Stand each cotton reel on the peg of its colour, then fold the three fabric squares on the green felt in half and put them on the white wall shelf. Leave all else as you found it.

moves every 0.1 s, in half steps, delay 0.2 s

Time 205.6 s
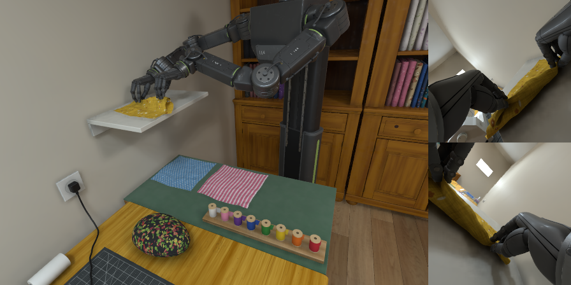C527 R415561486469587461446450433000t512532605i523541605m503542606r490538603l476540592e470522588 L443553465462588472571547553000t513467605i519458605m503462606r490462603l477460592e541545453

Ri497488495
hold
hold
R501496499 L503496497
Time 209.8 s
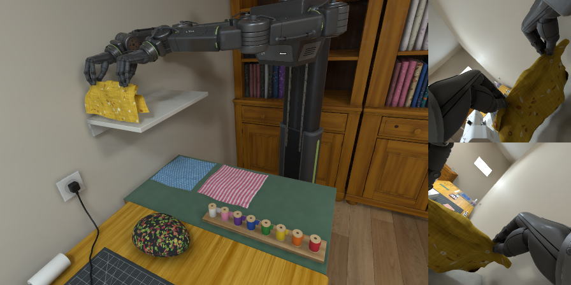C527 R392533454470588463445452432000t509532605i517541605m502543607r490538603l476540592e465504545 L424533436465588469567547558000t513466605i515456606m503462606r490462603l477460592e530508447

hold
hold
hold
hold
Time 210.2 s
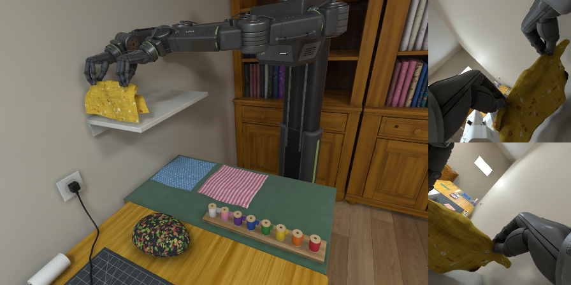C527 R393533454470588464444453432000t509532605i517541605m502543607r490538603l476540592e465504545 L424533436465588469567547558000t513466605i515456606m503462606r490462603l477460592e530508447

B502501500
B510505500
B521511500
B528516500
L501506486 B528516501
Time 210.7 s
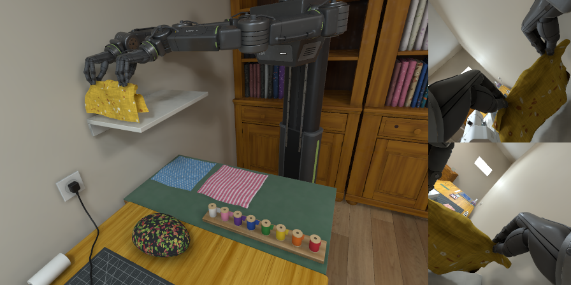C527 R392533453470588463444453432000t509532605i517541605m502543607r490538603l476540592e464504543 L423532435465588469567547558000t513466605i515456606m503462606r490462603l477460592e530508446

R502502490 B520511501
hold
hold
hold
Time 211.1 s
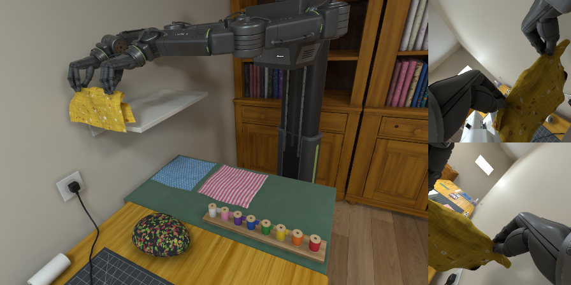C527 R386535438471589465444454431000t509532605i517541605m502543607r490538603l476540592e459504532 L417535420465589470567546559000t513466605i515456606m503462606r490462603l477460592e525508435

hold
hold
hold
hold
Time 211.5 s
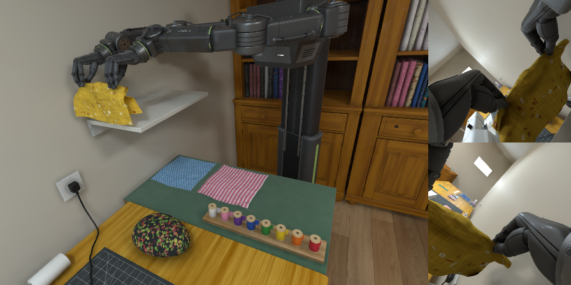C527 R388532443470588463444453432000t509532605i517541605m502543607r490538603l476540592e459504533 L419532426465588469567547558000t513466605i515456606m503462606r490462603l477460592e525508435

hold
hold
hold
hold
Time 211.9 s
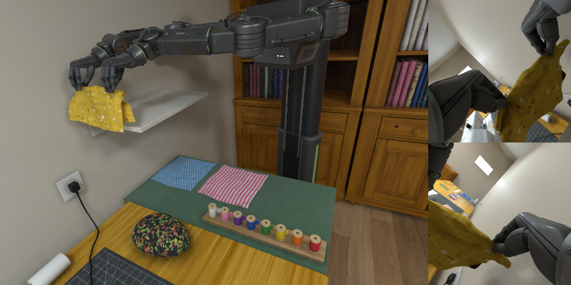C527 R387534440471589464444453431000t509532605i517541605m502543607r490538603l476540592e459504532 L418534423465589469567546558000t513466605i515456606m503462606r490462603l477460592e525508434

hold
hold
hold
hold
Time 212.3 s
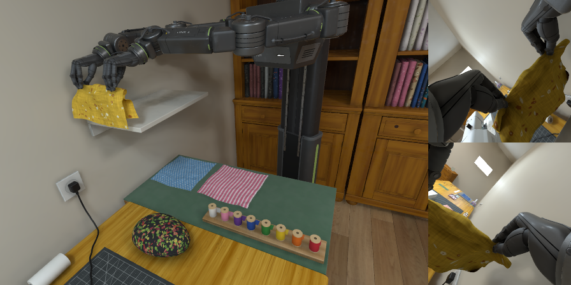C527 R387533441470588464444453431000t509532605i517541605m502543607r490538603l476540592e459504532 L419533424465588469567547558000t513466605i515456606m503462606r490462603l477460592e525508434

hold
hold
R504498499 L503498497
R502500493499500501500 L500500492499500501500
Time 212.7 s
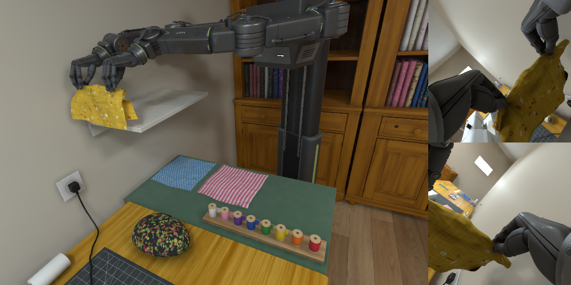C527 R387533441470588464444453431000t509532605i517541605m502543607r490538603l476540592e459504532 L418533424465588469567547558000t513466605i515456606m503462606r490462603l477460592e525508434

R499500487497500503500 L496500487497500503500
R495500483496500504500 L494502484497500506500
R494504481493500507500 L491506481495500507500
R492510480493500507500 L491510481494500508500
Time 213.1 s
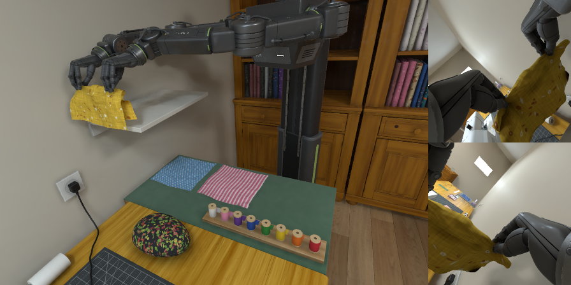C527 R386533440470588463445452432000t509532605i517541605m502543607r490538603l476540592e459504531 L418533423465588468566548558000t513466605i515456606m503462606r490462603l477460592e525508435

R495520486491502508500 L494520484493500510500
R499526490491502508500 L498526489493500510500
R503532497491502508500 L503534494493500510500
R508534500493500507500 L506534497493500510500
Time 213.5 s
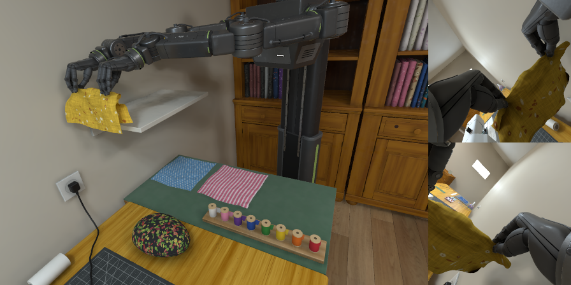C527 R384535437467585460446448434000t509532605i517541605m502543607r490538603l476540592e461507526 L415535420461585466564552556000t513466605i515456606m503462606r490462603l477460592e524509437

R508534503493500507500 L508536500493500510500e500518503
R511536503493500507500 L508536500494500508500e501518504
R510532505493502507500 L507532502494500508500
R511530503493500507500 L507530502495500507500
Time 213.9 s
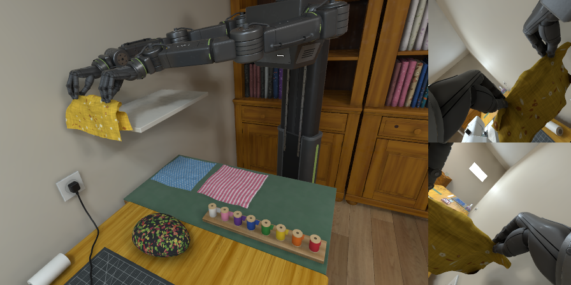C527 R383541436464582456448443436000t509532605i517541605m502543607r490538603l476540592e461511526 L415541420457582462561557554000t513466605i515456606m503462606r490462603l477460592e524513437

R511522503494500505500 L507522502496500504500
R511516503496500504500 L507518502496500504500
hold
hold
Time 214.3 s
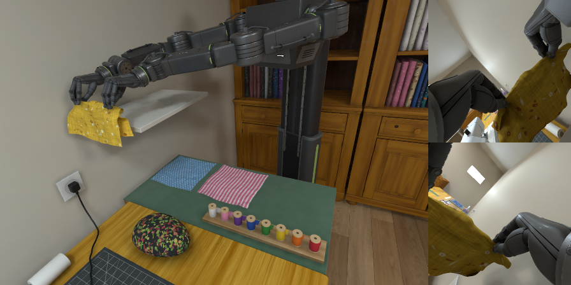C527 R383545436461580453450439438000t509532605i517541605m502543607r490538603l476540592e461514527 L415545420455580460560561553000t513466605i515456606m503462606r490462603l477460592e525515437

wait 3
R510498502
hold
R510500502
R511502503 L508502500
R513506505 L508506503
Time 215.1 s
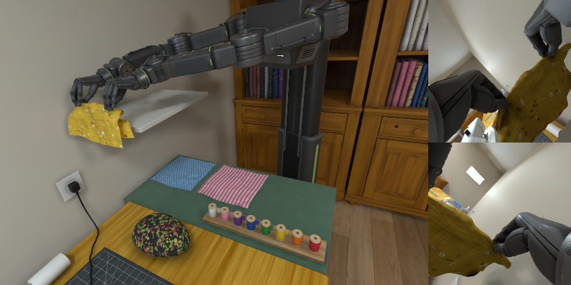C527 R383546437461579453450439439000t509532605i517541605m502543607r490538603l476540592e461516527 L415546420454579459559562552000t513466605i515456606m503462606r490462603l477460592e525516438

R512508508 L510510505
R514514509 L510514507501500499500
R515518511 L511520509
R518524511 L511524509
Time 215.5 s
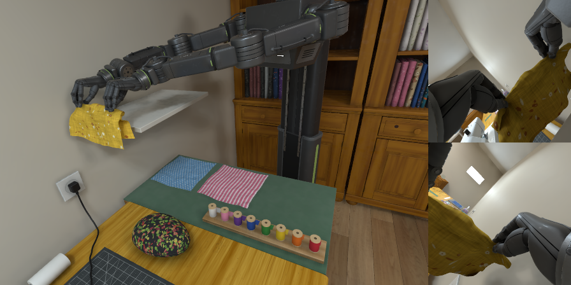C527 R384548437461579453450439439000t509532605i517541605m502543607r490538603l476540592e461517528 L415548420454579459559562552000t513466605i515456606m503462606r490462603l477460592e525517438

R518528513501500499500 L512528510
R518530513 L512530510
R516532515 L514532512501500499500
R516530515 L515532513
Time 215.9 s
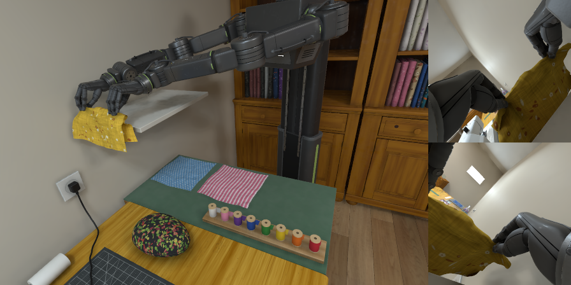C527 R385552439461579453450439439000t509532605i517541605m502543607r490538603l476540592e462520530 L416552422454579460559561553000t513466605i515456606m503462606r490462603l477460592e525518438

R518532516 L515530516
R519528518501500499500 L515528516
R520528519 L516528518
R522524524 L517524522501500499500
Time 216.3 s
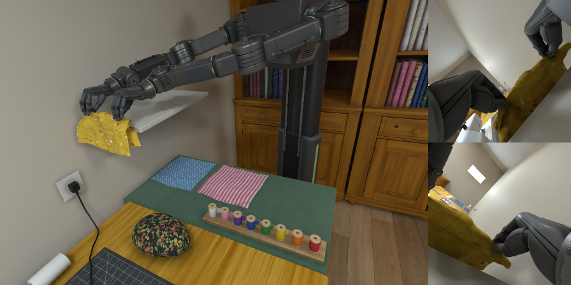C527 R386557441461580453449439439000t509532605i517541605m502543607r490538603l476540592e462524533 L417557424455580460560560553000t513466605i515456606m503462606r490462603l477460592e525521438

R523518528 L520516528
R523512531 L521510529
R524504532501500499500 L523504531501500499500
R524502532 L523502531
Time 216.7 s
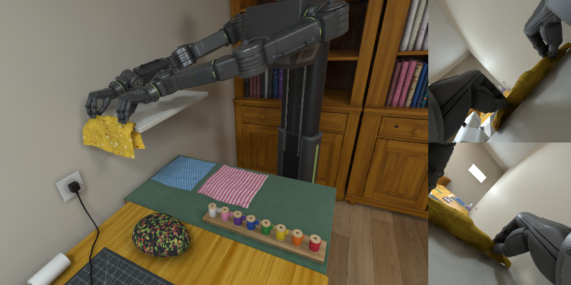C527 R388561444462580454449440438000t509532605i517541605m502543607r490538603l476540592e463529537 L419560427455580460560560553000t513466605i515456606m503462606r490462603l477460592e526524438

R523498531 L521500529e502498496
R522498526 L519498526
R519498523 L517498522501500499500
R518498519 L515498519
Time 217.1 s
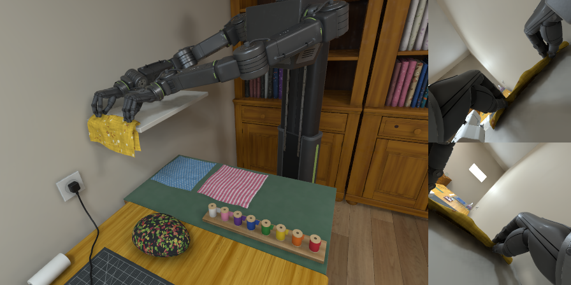C527 R391561449462581454449441438000t509532605i517541605m502543607r490538603l476540592e463533544 L422561432456581461560559553000t513466605i515456606m503462606r490462603l477460592e527525437

R514498515 L512498513
R511498509 L511498509
hold
hold
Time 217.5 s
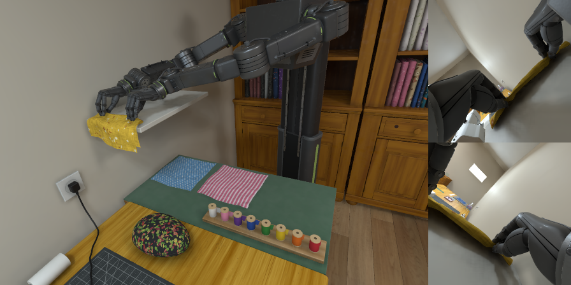C527 R393561452462581454449441438000t509532605i517541605m502543607r490538603l476540592e464534549 L424561435456581461561558554000t513466605i515456606m503462606r490462603l477460592e527524436

hold
hold
hold
hold
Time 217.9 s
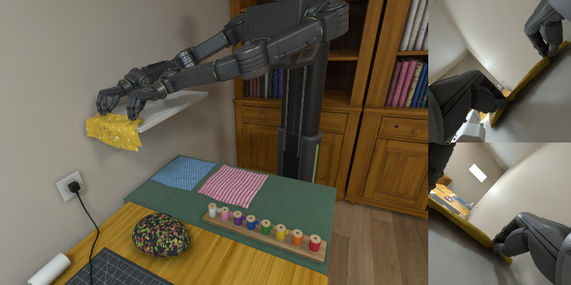C527 R393561453462581454449441438000t509532605i517541605m502543607r490538603l476540592e464534549 L424561435456581461561558554000t513466605i515456606m503462606r490462603l477460592e527524436

hold
R503498500
hold
hold
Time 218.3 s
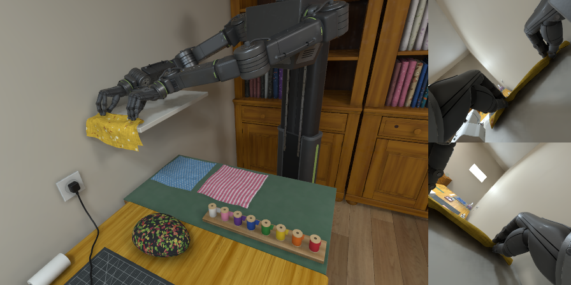C527 R393561453462581454449441438000t509532605i517541605m502543607r490538603l476540592e464534549 L424561435456581461561558554000t513466605i515456606m503462606r490462603l477460592e527524436

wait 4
B498499500
B496498500
B494497500
L506496503 B492496500
B490496500
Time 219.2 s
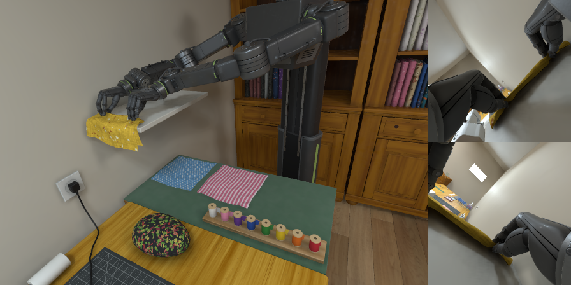C527 R393561453463581454449441438000t509532605i517541605m502543607r490538603l476540592e464534550 L424561436456581461561558554000t513466605i515456606m503462606r490462603l477460592e528524437

B488495500
R507498499 B487494500
B486493500
B486493500
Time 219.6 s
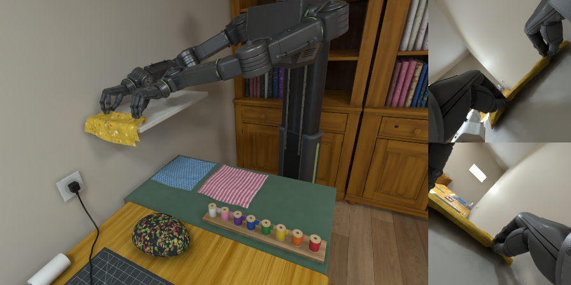C527 R395561457462581454449441438000t509532605i517541605m502543607r490538603l476540592e466534553 L426561440456581461561558554000t513466605i515456606m503462606r490462603l477460592e530524440

B485493500
B485493500
B485494500
B486494500
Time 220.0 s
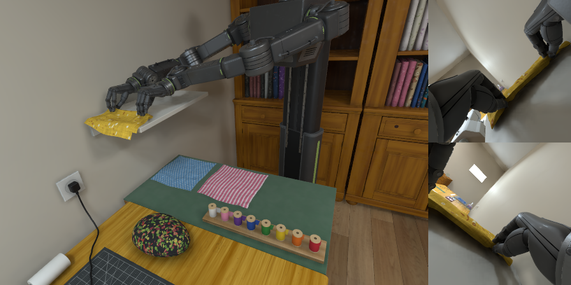C527 R398561463463581454449441438000t509532605i517541605m502543607r490538603l476540592e469534559 L429561446456581461561558554000t513466605i515456606m503462606r490462603l477460592e533524446

B486494500
B487494500
B488494500
B490495500
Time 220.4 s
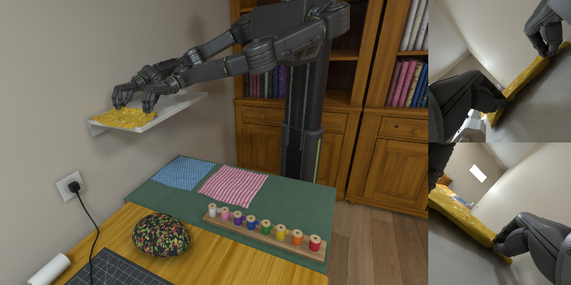C527 R402561468462581454449441438000t509532605i517541605m502543607r490538603l476540592e473534564 L433561451456581461561558554000t513466605i515456606m503462606r490462603l477460592e536524451

B492496500
B494497500
B495498500
hold
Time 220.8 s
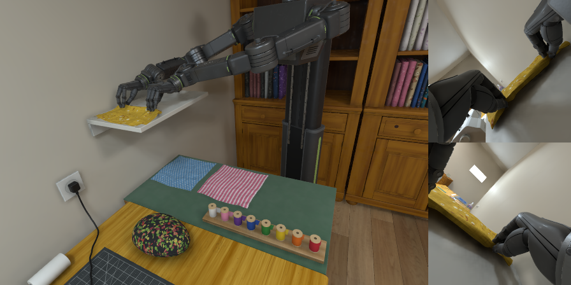C527 R404561473462581454449441438000t509532605i517541605m502543607r490538603l476540592e475534569 L435561456456581461561558554000t513466605i515456606m503462606r490462603l477460592e538524456

hold
hold
hold
hold
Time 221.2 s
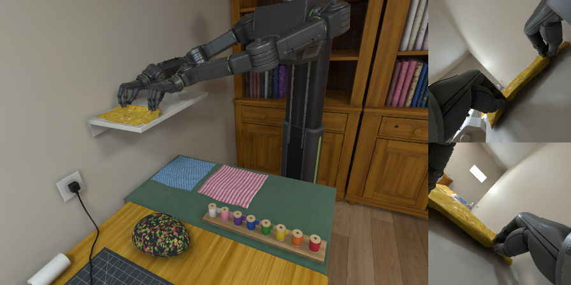C527 R405561474462581454449441438000t509532605i517541605m502543607r490538603l476540592e476534570 L436561457456581461561558554000t513466605i515456606m503462606r490462603l477460592e539524457

hold
hold
hold
hold
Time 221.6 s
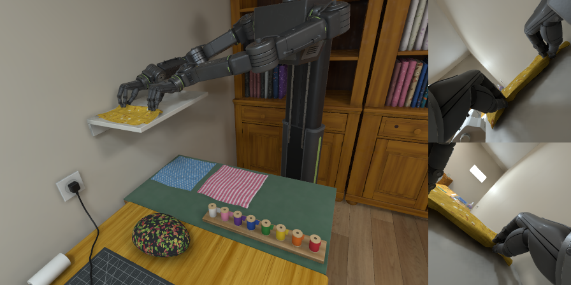C527 R405561474462581454449441438000t509532605i517541605m502543607r490538603l476540592e476534570 L436561457456581461561558554000t513466605i515456606m503462606r490462603l477460592e539524457

Lt502480491m501505497
Rt505514495i500495498m501496497r499504500l499504500 Lt501487495i502509497m500500499r499495500l499497500
Rt504502498i501506500m501505498r499511500l499513501 Lt500500498i502498499m500490500r500491500l498491501
Rt504494500i500512501m501511500r499514500l500515500 Lt499508500i502488501m500486501r499486500l499487500
Rt504492500i500513500m501510499r500511500l501512500 Lt499509499i501490499m500487500r500489500
Rr501507500 Lt499509500i501491499m500491500r500492500
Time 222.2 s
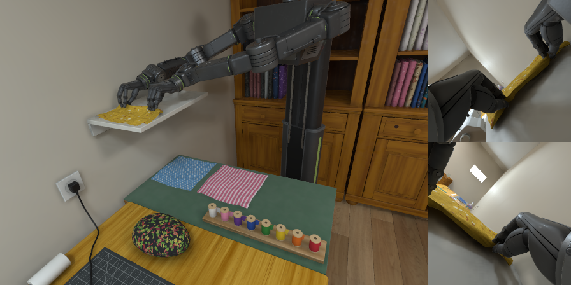C527 R405561474462581454449441438000t509532605i518542606m503544606r489542602l476544592e476534570 L436561456456581461561558554000t514467605i517455606m503460605r489458602l476457592e539524457

Rt500496500i500503499m500502499 Lt500504500i501498499m500497499l501495499
Rt500499500 Lt500501500
Ri500499500
Ll500499500
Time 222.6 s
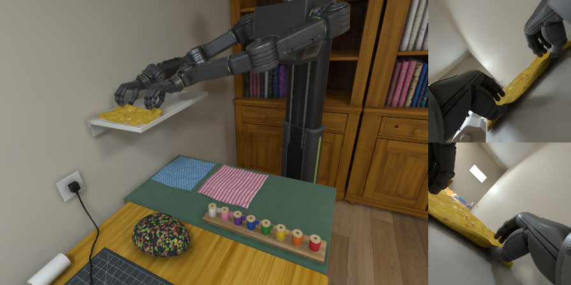C527 R405561474462581454449441438017t513525605i518554605m504554605r490554602l477555592e476534570 L436561456456581461561558554017t512475604i518446605m503446605r489446602l476447592e539524457

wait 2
R507496505t500499500i500502500m500502500r500502500l500502500 L507498505t500502500i500498500m500498500r500498500l500498500
R510496507501500499500 L510496507501502499500
R512496516504500496500 L515496516504502496500
R517494522506500495500t500499500 L517494522505504493500
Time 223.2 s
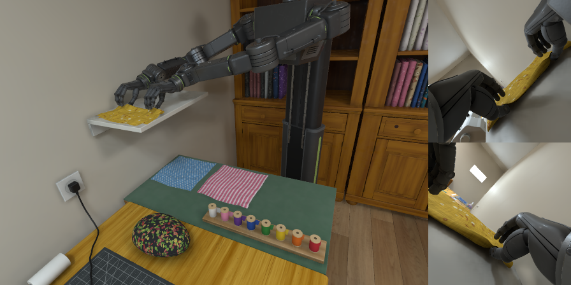C527 R405561474462581454449441438018t513524605i518554605m503555605r490555602l477556592e476534570 L436561457456581461561558554018t513476604i518445605m503446605r489445602l477443591e539524457

R520490525509500495500 L522490526506506492500
R522484526509500495500 L524486527506506492500
R520478522510500493500 L525478521507506493500
R518472519509500492500 L523472514507506493500
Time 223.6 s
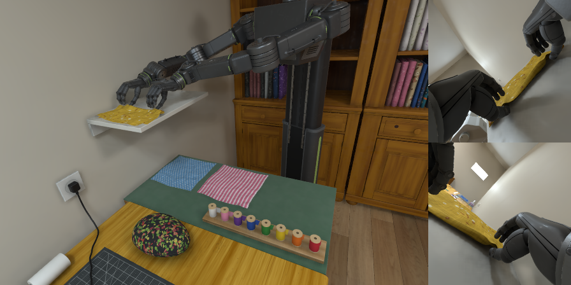C527 R407561477464583457447444436020t513523605i518555605m503556605r490556602l476557592e475533573 L438561460458584464564555554020t512477604i518444605m503445605r489444602l477442591e540524455

R516468515509500492500 L522468509507506493500
R515468511509500492500 L522466507506506492500
R515470508 L520472504506504492500
R511476506506500495500 L515478502
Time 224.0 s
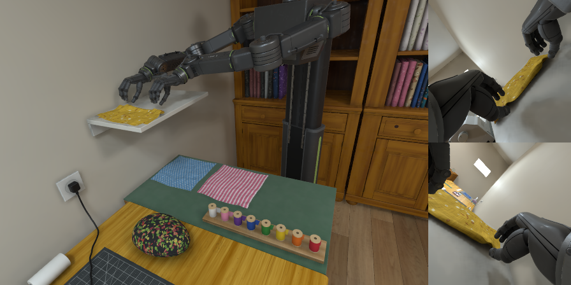C527 R409557480468586461445449434020t513523605i518555605m503556605r490556602l476557592e474530577 L441557463460586469567551554020t512477604i518444605m503445605r489444602l477442591e541522452

L510486502
hold
R506496500
hold
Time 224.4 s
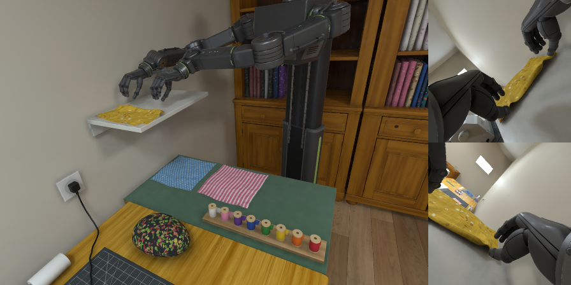C527 R410554481470588464444453432020t513523605i518555605m503556605r490556602l476557592e473527579 L443554463463588471570547554020t512477604i518444605m503445605r489444602l477442591e542521449

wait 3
L504498499 B496500501
B483499503
B467497506
B454496509
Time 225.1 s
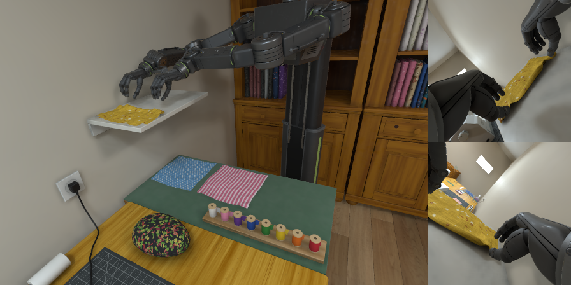C527 R410554481470588464444453432020t513523605i518555605m503556605r490556602l476557592e474527579 L443554463463588471570547554020t512477604i518444605m503445605r489444602l477442591e542520449

B451496510
B457497508
B472498505
B487502504
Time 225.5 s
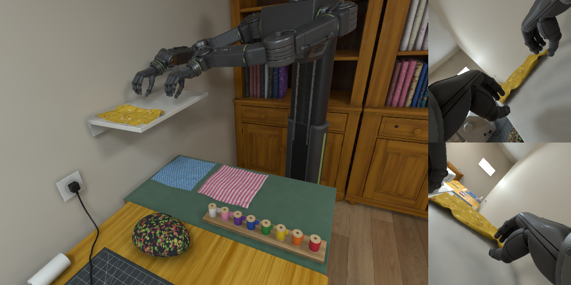C527 R424553488471588463445453431020t513523605i518555605m503556605r490556602l476557592e485527588 L458553471463588470568547555020t512477604i518444605m503445605r489444602l477442591e557520458

B492511507
B485524514
B476535521
B470541525
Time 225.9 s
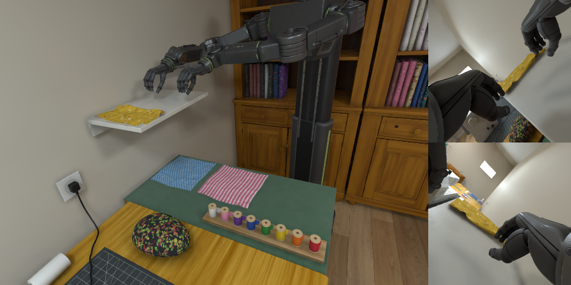C527 R432554490472588462446453430020t513523605i518555605m503556605r490556602l476557592e492527588 L465554474464588469568547556020t512477604i518444605m503445605r489444602l477442591e565521462

B471539524
B477530519
R487508507500500500500 B488516510
hold
